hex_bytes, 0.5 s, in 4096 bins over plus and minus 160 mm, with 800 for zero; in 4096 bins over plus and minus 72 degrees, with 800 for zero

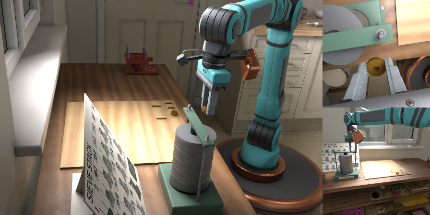R 158 402 840, 0 100 1, -26 -1 96, 28. Camera 647, 3 44 90, 100 -7 0

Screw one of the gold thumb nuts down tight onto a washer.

A3C3375D77FB7FF60ED0F
